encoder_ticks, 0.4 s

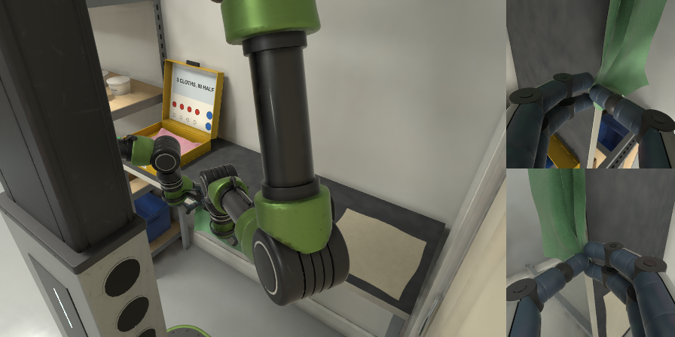R joints -60 -30 110 -3 -78 60, 270 -69 67, 68 0 -73, 73 0 68, 0, tips 0 -10 143, 12 2 144, -12 0 145. L joints -43 -34 111 -2 -74 44, 287 122 64, 69 0 -73, -73 0 -69, 0, tips 0 8 143, 12 -6 144, -12 -4 145. Torso joints 779. Base. Camera -290 -486 718, 68 49 -54, 59 -81 2
1370,1708,3295,2017,1160,2729,0,0,-10,143,12,2,144,-12,0,145,1556,1657,3312,2021,1202,2547,0,0,8,143,12,-6,144,-12,-4,145,779,0,0,2048

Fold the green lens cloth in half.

1417,1721,3285,2027,1151,2683,0,0,-1,139,12,-4,141,-12,-9,141,1605,1678,3301,2036,1181,2494,0,0,-1,139,12,0,141,-12,5,141,779,0,0,2048
